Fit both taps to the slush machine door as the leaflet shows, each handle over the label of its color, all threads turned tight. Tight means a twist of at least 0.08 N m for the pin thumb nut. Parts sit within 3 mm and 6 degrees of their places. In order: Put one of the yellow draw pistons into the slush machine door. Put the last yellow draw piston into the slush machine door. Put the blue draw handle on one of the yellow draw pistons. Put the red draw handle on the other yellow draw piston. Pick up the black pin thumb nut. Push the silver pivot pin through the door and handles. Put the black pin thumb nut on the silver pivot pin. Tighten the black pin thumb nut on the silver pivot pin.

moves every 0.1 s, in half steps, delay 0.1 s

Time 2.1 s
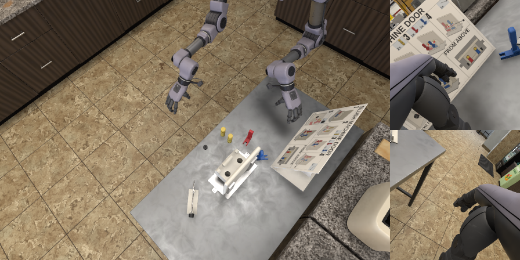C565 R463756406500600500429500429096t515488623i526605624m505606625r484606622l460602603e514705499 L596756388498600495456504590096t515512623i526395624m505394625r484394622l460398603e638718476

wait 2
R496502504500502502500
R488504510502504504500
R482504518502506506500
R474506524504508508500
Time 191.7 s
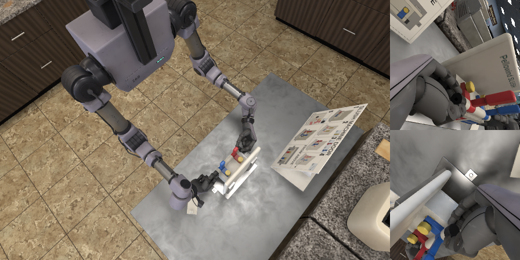C565 R505762311571500571502600498018t515527624i522560625m505561625r488543555l472540550e418724342 L537761344430500428431474567017t516470624i522439625m505439625r488457556l472460550e496726445

R502498502558498558500 L500500500444500444500
R502498502536498538500 L500498500462498464500
R502496500 L500498500484498486500
R500496502502500502500
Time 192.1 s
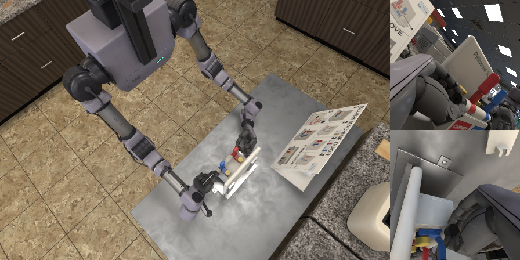C565 R505762311570500571465587534018t515527624i522560625m505561625r488543555l472540550e429717330 L538761344431499428430526567017t515470624i522439625m505439625r488457556l472460550e505723438

Rt502510497i499493498m500493497 Lt501490498i500506498m500503499
Rt502512497i499492498
Rm500492497
Rt501512497 L500500498
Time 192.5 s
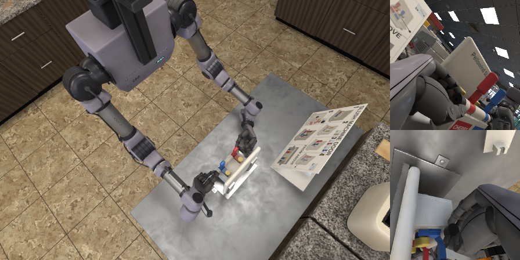C565 R505762311570500571464587535018t516528624i522560625m505561625r488543555l472540550e429717330 L538761344431499428430527566017t515471624i522439625m505438625r488457556l472460550e506723437

Rt500507498i500495498m500496498 Lt500495499i500504499m500502500
R502500500502500500500t500501500i500499500m500499500 Lt500499500i500501500m500501500
Rt500499500i500501500m500501500 Lt500501500i500499500m500499500
Rt500499500
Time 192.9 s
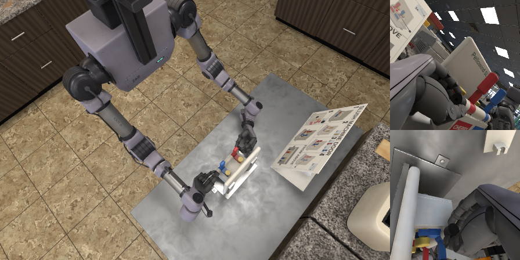C565 R505762311570500571464587535020t516527624i522562626m505562626r488543555l472540550e429716330 L538761344431499428430527566019t515472625i522438626m505438626r488457556l472460550e506723437

R502500502488500488500t500499500i500501500m500501500 L500500498512502510500t500501500i500499500m500498500
R502500500464500466500t500499500 L500502498536504534500i500498500
R500500500448500448500t500496500i500503499m500503499 L498502502554502552500t500504500i500495500m500495500
R500500502444500442500t500497500i500503499m500503499 L500500502558500556500
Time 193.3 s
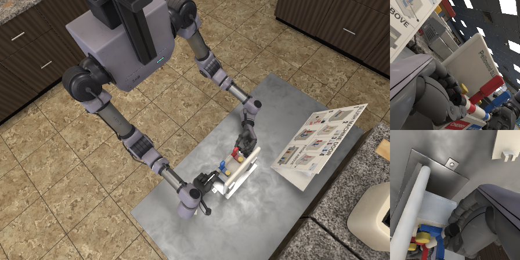C565 R505762311570500571480596519022t516526624i522563626m505563626r488543555l472540550e426719334 L537762344429500429429503571022t515473625i522436626m505436626r488457556l472460550e503724440

R500498500443500440500t500499500i500503499 L502498500560498559500t500502500m500497500
R500498500439502437500t500501500i500502500m500501500 L504498498561498563500
R500500500435502431500t500502500 L502500498565500567500i500499500m500499500r500502505l500501504
R500500500433502429500i500501500m500501500r500499503l500499502 L502502498569500571500t500499500i500499500r500503506l501502506
